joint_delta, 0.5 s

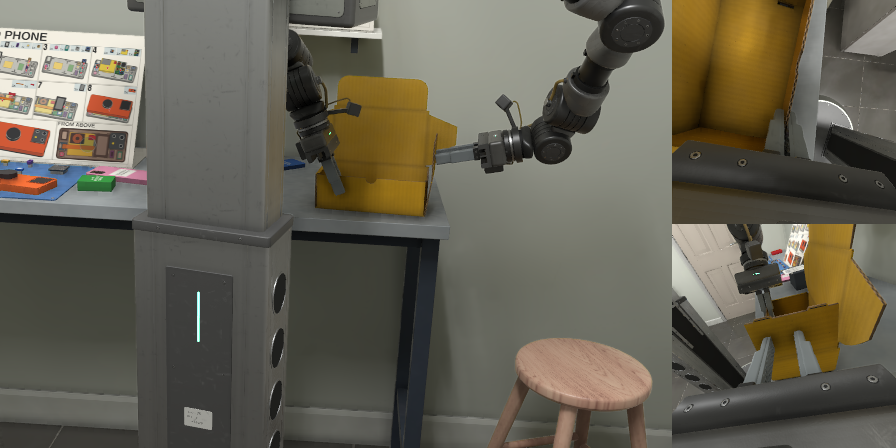R joints 51 59 -106 83 -8 57 -150, 379 -275 118, -8 96 -25, 100 8 0, 28. L joints 60 3 -113 100 -41 -35 -95, 317 -85 48, 4 -42 -90, -100 -9 0, 3. Torso joints 884. Base. Camera -1236 -452 495, 92 22 -31, 25 -97 5

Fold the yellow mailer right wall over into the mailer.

R440430532486541471517500 L499501500499501501499497 B500500500
